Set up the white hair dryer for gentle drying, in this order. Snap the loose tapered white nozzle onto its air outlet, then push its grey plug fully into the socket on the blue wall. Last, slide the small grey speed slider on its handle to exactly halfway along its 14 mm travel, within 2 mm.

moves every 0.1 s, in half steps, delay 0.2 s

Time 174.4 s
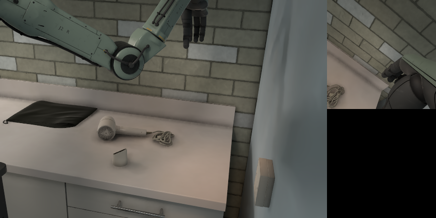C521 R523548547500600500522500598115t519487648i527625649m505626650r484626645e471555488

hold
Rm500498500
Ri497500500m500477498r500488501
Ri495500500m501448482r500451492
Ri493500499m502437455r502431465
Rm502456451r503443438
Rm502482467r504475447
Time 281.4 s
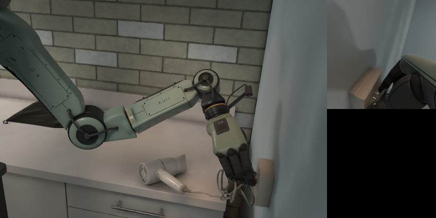C521 R558610428547587487486493401014t520533649i520580650m508553589r487548579e452593454

R499500503494496501500t502520493i504476492m500500496r500500497
R499500503i504476492m500500496r500500497
Rt502518494m500500496r500500497
R500500500t502518494i504476492m500500496r500501497
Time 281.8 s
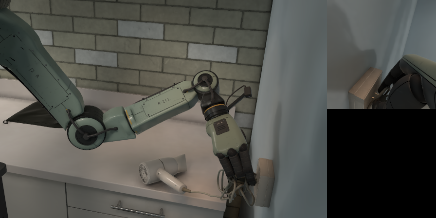C521 R558610428547587486487490401005t520540647i521577650m508553583r487549575e451594454

Rm500500496r500501497
Rt501519494i504476492m500500497r500501497
Rm500501497r500501497
R499500503
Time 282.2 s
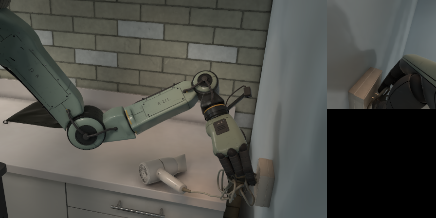C521 R558610428547587486487490401005t520540647i521577650m509553578r486549571e451594454

hold
R501500502t501520493i504475491r500501499
R504498502
R505498501
R508498502
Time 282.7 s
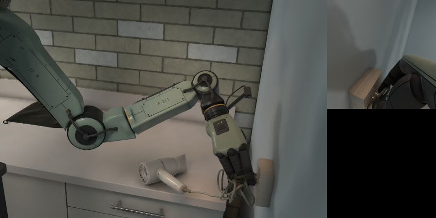C521 R558610428547587486487490401006t520541647i521577650m509554576r486551568e451594454

R508498502
R510498501
R511498503
R513498502
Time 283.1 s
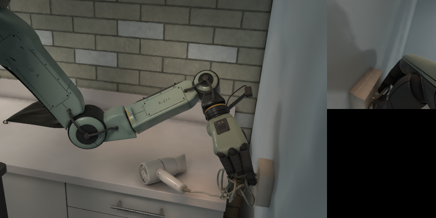C521 R558610428546587485487490401005t519541647i521577650m509554576r486551567e452593454

hold
hold
hold
R509500504502504499500
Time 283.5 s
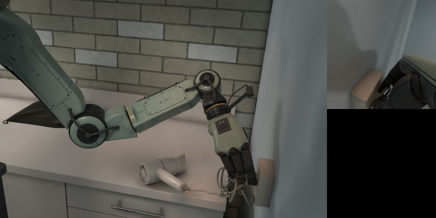C521 R558609428546588485487490401005t518541647i521577650m509554576r486551567e452593454

R512500504502510499500
R513500506502512499500
R513502506503512498500
hold
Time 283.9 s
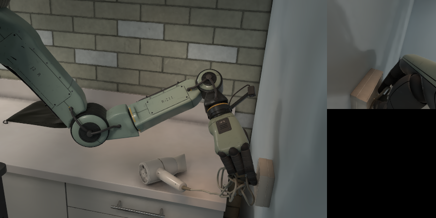C521 R559609428546588484483491402005t517541647i520577650m509554576r486551567e454592454

R512502504
hold
hold
R508504502
R504506502
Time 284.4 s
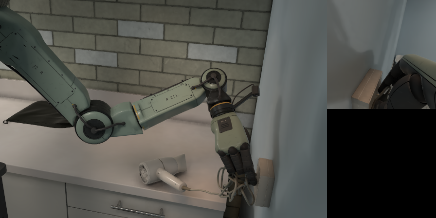C521 R559609428545588483477493403005t516542646i520578650m509554576r486551567e456590455

hold
R505504504500500500500
hold
hold
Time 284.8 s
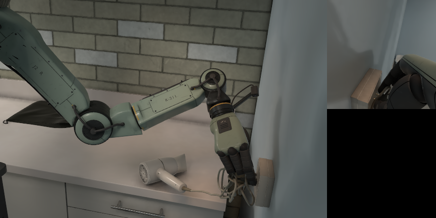C521 R559609428545587483477493403005t517542647i520578650m509554576r486551567e456590455

R501502502
hold
hold
hold
Rt504517494i504475492
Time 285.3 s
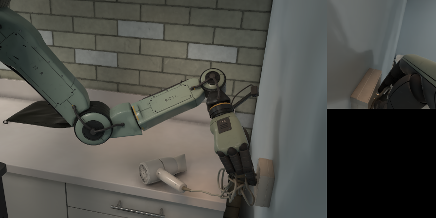C521 R559609428545588483477493403005t517542647i520578650m509554576r486551567e455591455

Rt504509498i503484496m500500502r500499504
Rt503497501i501496499m499499508r500499508
Rt502491502i500502500m499499512r500498511
Rt502490502i499502500r500498508
Rt502490502m500500506
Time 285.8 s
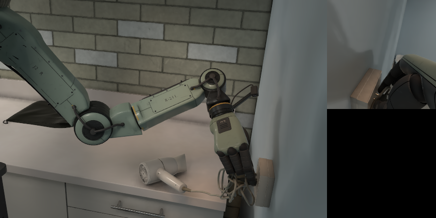C521 R558609428545588483477493403006t518541647i521578650m508553579r487550572e455591455

R503500501t503492501
Rt504494501
Rt505495501i500499499
hold
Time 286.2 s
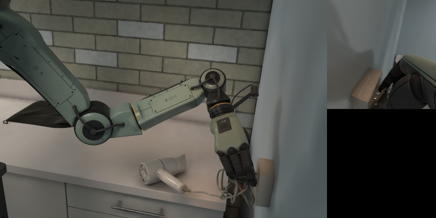C521 R559609428545588483477493403015t517532648i520581650m508552589r487548580e455591455

Rt506497501
Rt505498501i499500500
Rt503504499i500497499m500500499r500500499
Rt503508498i501493498m500500496r500500497
Rt502510498i501491498r500500496
Rt503511498i502489498m500500496r500500496
Rt503510498i502488498m500500496r500500497
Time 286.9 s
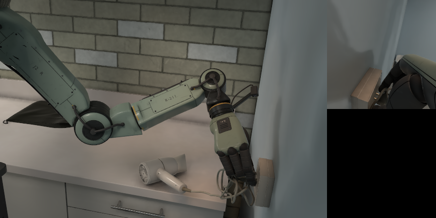C521 R559610428545588483477493403015t518533648i520580649m508553588r487548578e455591455

R494502501498500489500i502490498m500500496r500500497
R481506504499500475500t502501500i500495499m500500496r500501497
R470506504500500465500t501495501i499501500m500500496r500501497
R463506504499500463500m500500501r500501500
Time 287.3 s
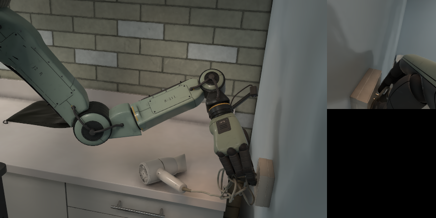C521 R558610428548586483477493403006t518539647i521578650m508553582r487548574e454592455

R469508502498500469500m500500504r500500503
R484512500499500479500m500500506r500500505
R496512498t500499501m500500505r500499505
R501506497501502497500m500500504
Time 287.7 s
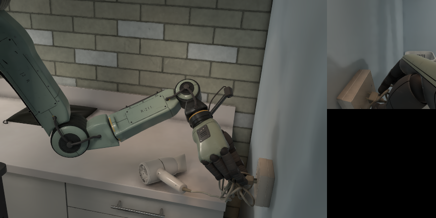C521 R553610429568571483476499403011t519535648i520578650m508553582r487549573e438601453

hold
Rr500500501
hold
hold
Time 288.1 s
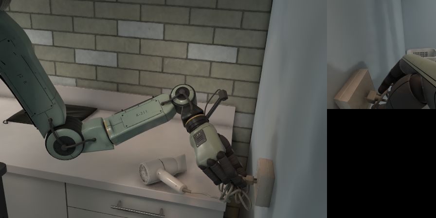C521 R553612428571568482476500403013t519533649i520579650m508552587r487548578e436602453

Rm500500501
R502500499
hold
R499500498t500498500i500501501m499500502r500500502
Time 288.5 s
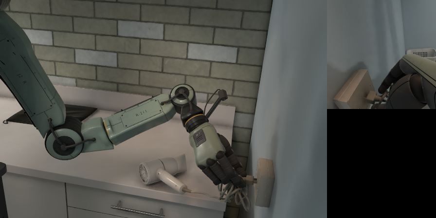C521 R552612428571568482476500403013t519533649i520579650m508552588r487548578e436602453

hold
Ri500501500r500500501
hold
Rt500501500
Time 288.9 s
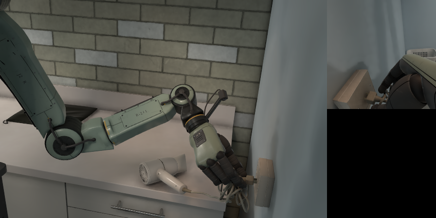C521 R552612428571568482476500403015t519531649i521580650m508552589r487548580e436602453

hold
hold
Rm501501500
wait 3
Rm499500500
hold
Rt500502499
R501500502t500506499i500496500
Rt500506500
R501498502t500504500i500495500
R501498502t500504500i500495500
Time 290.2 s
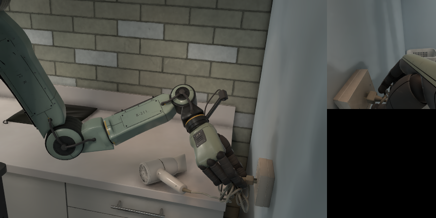C521 R553612428571568482476500403011t519535648i521578650m508553589r487548580e436602453

Rt500505500i500495500
Rt500505500i500499500
Rt500506500
R500500500t501508499i500500499
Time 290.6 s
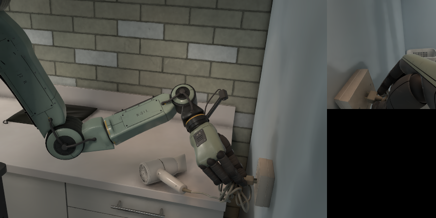C521 R553612428571568482476500403007t519538649i521574651m508553589r487548580e436602453

Rt501504499i500497500
Rt501509497i501491498m500499498r500500498
Rm500499497r500500497
Rt501508498m500500496r500500496
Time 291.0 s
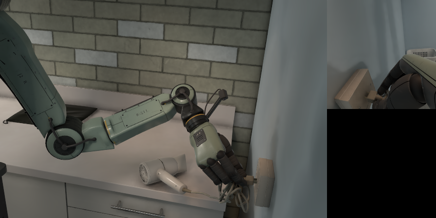C521 R553612429571568482476500403004t519540649i521575651m508553590r487548580e436602453

Rm500500496
Rt501507498i501493498r500501498
Rt501508498i501493498m500500498r500501498
Rt501509498i501492498m500500498
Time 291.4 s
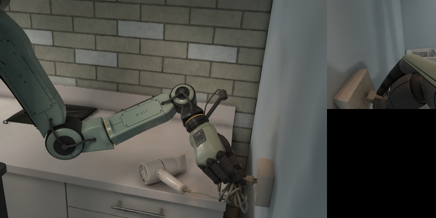C521 R552612428571568482475500403000t519543649i521571650m508553585r487548576e436602453

Rt501509497i501492497
R504498500t501510497i501490497r500500499
R509496499t501512496i502489496
R513494499i502488496m500500499
R516494500t502513496i502487496r500500499
R519494500t502513496i502486496m500500498
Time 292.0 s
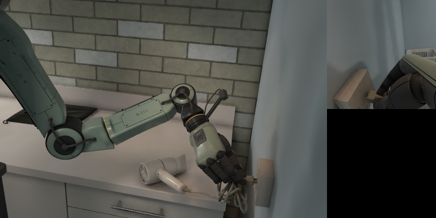C521 R552612428571569482475500403000t519545648i521571650m508553583r487549573e437601453

R521494499t503514495i503485495
R522496498t503514495i503483494r500501499
R527498498t503515495i503482494m500500499
Rt503516494i503481493r500501499
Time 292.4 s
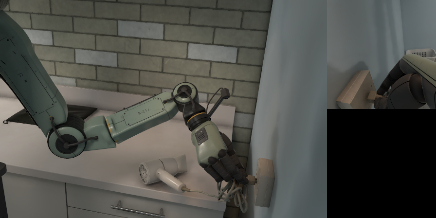C521 R553611428570569482475500403000t518547648i521571650m508553581r487549572e438601453

Rt504517494i504480493m500500498r500500499
Rt504518493i504479492r500500498
Rt504519493
Rt504520492i504478491m500500499
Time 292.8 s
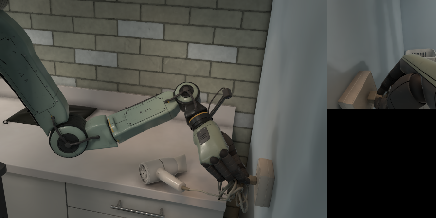C521 R554611428570569482474500403000t518547647i521571650m508553580r487551571e439600453

Rt504521492i504477491m500500499
Ri504476490m500500498r500501499
Rt504523491i504475490
hold
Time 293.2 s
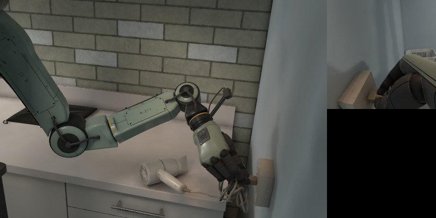C521 R554611428570569481474500403000t518547647i521571650m508553578r487550570e439600453

Rt505524490i505474489m500501499r500500499
hold
R512500500
R502500499
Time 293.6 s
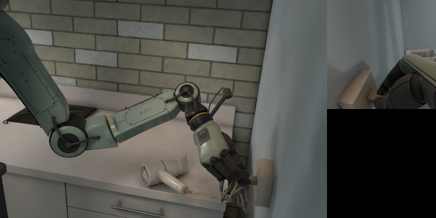C521 R554611428570569482474500403000t518548647i521571650m508554577r487551568e439600453

R498500501
R498500501
hold
hold
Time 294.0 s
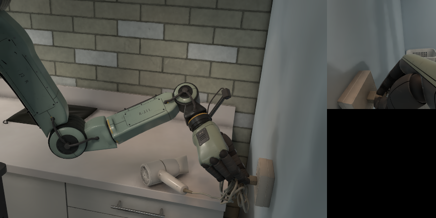C521 R554611428571569482475500403000t519547648i522570650m508554576r487551568e438601453

Rt503524490
Rt503514494i503484493m500500502r500499502
Rt501497499i500499498m500498508r500499506
Rt500487501i498509500m500498511r500499506
Rt500486501i498510501m500500505r500499507
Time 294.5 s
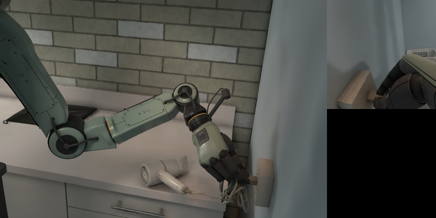C521 R554611428571568482475500403000t519546648i522570649m508554578r487551569e438601453

Rt500487501i499510501m500500503r500499506
Rt500495501i500503501m500500503r500499505
Rt500500501m500500503
Rt500502500m500500503
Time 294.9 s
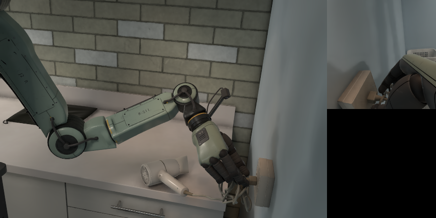C521 R554611428571568482476500403016t519531648i520581650m508552586r487549578e438601453

Ri500499500
hold
Rm499501502
hold
R500496500t500498500i499501500
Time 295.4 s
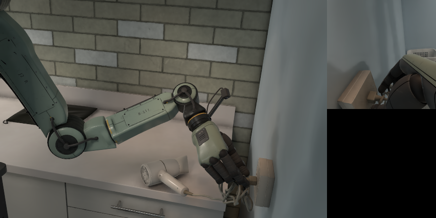C521 R554611428571568482476500403014t520533649i521580650m508552590r487549580e438601453

R492482502t500495500i499504499
R483466503t500492500i499508499
R473458505t500490500i499510500m500500499
R461456509t500491500i499509500
R434458518497498502500t500494500
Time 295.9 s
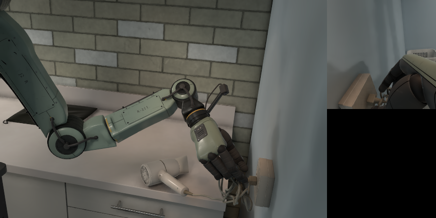C521 R552607429571568482476500403021t519528649i520584650m507553591r487549580e437601453

R415464525491494505500
R429478533480482514500i500501500
R452492540470472525500
R471502545463466531500
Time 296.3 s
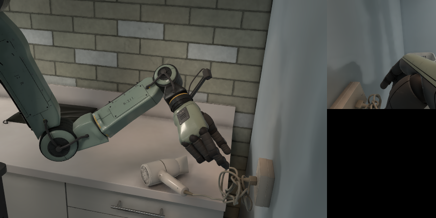C521 R539598432570569482478497402034t519519649i519593650m507553590r487549580e429604454

R479510547459462534500
R482514548459460534500
R480514549458460532500
R478516548457462533500
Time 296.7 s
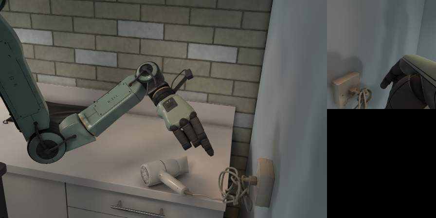C521 R530598442558578479507469405035t519519649i520593650m507553590r487549580e421607455

R478518548458460535500
R479524547459460534500
R480526549459460534500
R480530549459460534500
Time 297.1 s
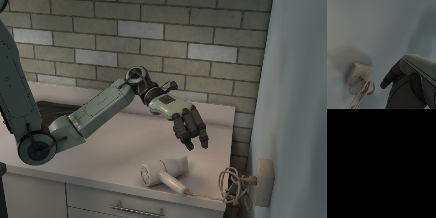C521 R524601452545583467544448427035t519519649i520593650m507553590r487549580e414608454

R478532548459460534500
R478538548459462534500
R478540548461462532500
R478542548460460535500
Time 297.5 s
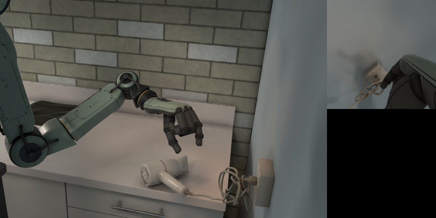C521 R519608463535581452576446464035t519519649i520593650m507553590r487549580e407609453

R478546548460460535500
R476548549459460534500
R476550549459460534500
R475552548460462535500
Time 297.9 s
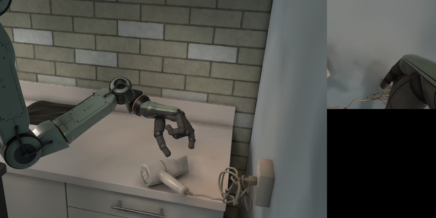C521 R514617473531572438593464505035t519519649i520593650m507553590r487549580e404610452

R478546541465466530500
R487526524481478518500
hold
R500500500
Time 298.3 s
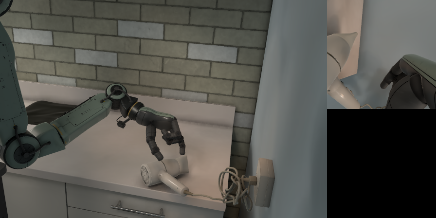C521 R509627483535558427592494539035t519519649i520593650m507553590r487549580e402610452

hold
R502506499
R507532491505500504500
R510558485509498507500
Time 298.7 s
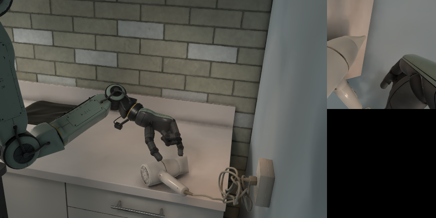C521 R509628484536558427591498542035t519519649i520593650m507553590r487549580e402610451

R512562481509498504500
R511556479509498504500
R511548479507498503500
R511538479
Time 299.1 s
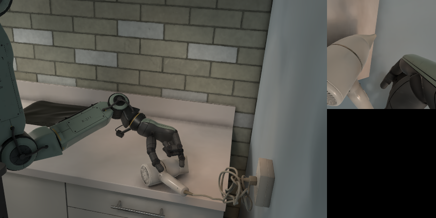C521 R511639481534562430590499543035t519519649i520593650m507553590r487549580e401610450

R511528479503498501500
R509520480
R504510488
hold
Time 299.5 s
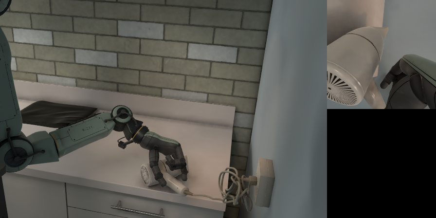C521 R513648477533565432590499543035t519519649i520593650m507553590r487549580e399610448

hold
hold
R500500500
Rt500503500i500498500
Rt500506500i500495500
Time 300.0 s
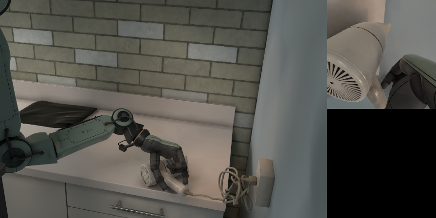C521 R514649475534565432590499544035t519519649i520593650m507553590r487549580e399610447

hold
Rt500504500i500495500
Rt500504500i500495500
Rt500504500
Rt500504500i500495500
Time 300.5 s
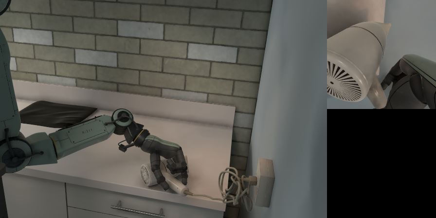C521 R514649475534565432590499544027t519524649i520589650m507553590r487549580e399610447

Rt500504500i500496500
Rt500504500i500495500
Rt500501500i500498500
Rt501508498i501491498m500500498r500500498
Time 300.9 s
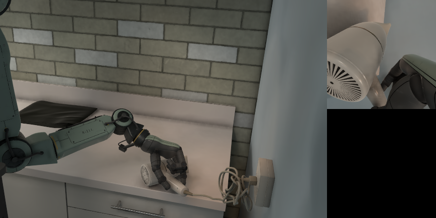C521 R514649475534565432590499544020t519529649i520584650m507553590r487549580e399610447

Rt501515496i502484496m501499496r500500496
Rt502519495i503481495
Rm500500496r500500496
Rt502519495i503481495m500500496r500500497
Ri502481495m500500496r500500497
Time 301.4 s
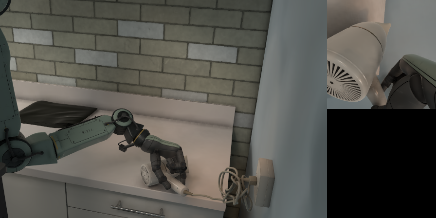C521 R514649475534565432590499544017t519531648i520582650m508552586r487549576e399610447

Rm500500496r500501497
hold
Rm500500496r500501497
hold
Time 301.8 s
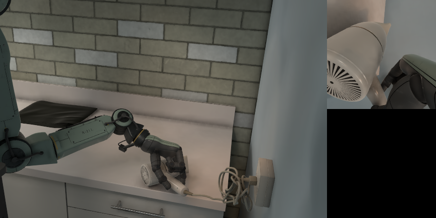C521 R514649475534565432590499544017t519531648i520582650m508552581r487549572e399610447

R501500502m500501497r500501497
hold
hold
R498500501500498500500
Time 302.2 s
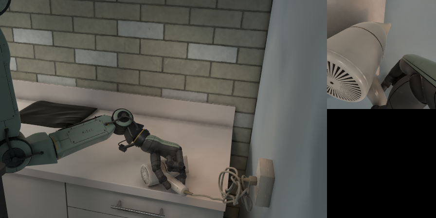C521 R514649475534565432590499544018t519531648i520582650m508553577r487551569e399610447

R497500502498490501500
R497500502498482501500
R494500501499478503500
R496500500498478504500
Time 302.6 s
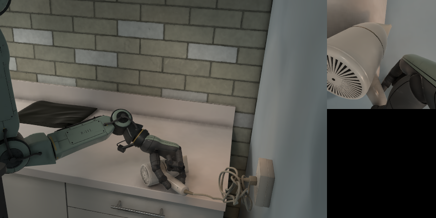C521 R514649475537565434587500549018t519531648i520582650m508553576r487551568e398610447

R497500499498486501500
hold
hold
hold
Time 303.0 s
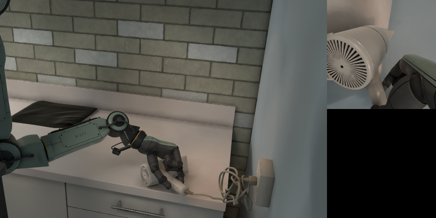C521 R513649476544565438581501559018t520531648i520583650m508553576r487551568e394610444

hold
hold
R499502498
hold
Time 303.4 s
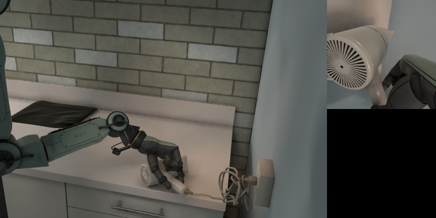C521 R513649476544565438581501559018t520531648i520583650m508553576r487551568e394610444

hold
hold
hold
hold
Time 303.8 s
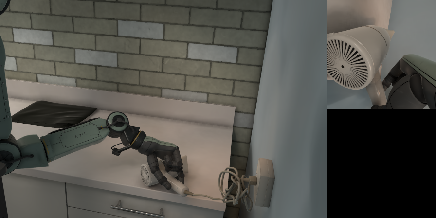C521 R513649476544565438581501559018t520531648i520583650m508553576r487551568e393610444

hold
hold
hold
hold
